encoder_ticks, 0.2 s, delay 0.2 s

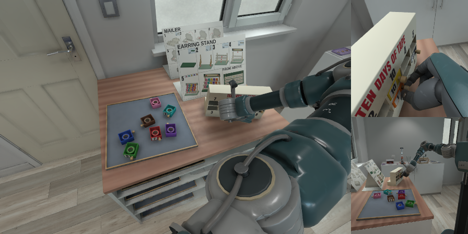R joints 59 110 -103 115 -149 78 10, 203 -660 887, 38 -52 -77, -81 -59 0, 0, tips 16 37 124, 16 57 125, 6 45 65, -10 41 58, -22 41 53. Torso joints 701. Base. Head -50 48. Camera 102 -68 1420, 43 -51 -74, -77 -64 0
2716,3303,878,3355,357,2933,2159,0,16,37,124,16,57,125,6,45,65,-10,41,58,-22,41,53,701,0,0,2048,1480,2591

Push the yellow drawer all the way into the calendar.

2727,3316,866,3379,350,2944,2164,0,18,64,111,21,32,113,6,45,62,-11,42,56,-22,42,51,699,0,0,2048,1480,2591
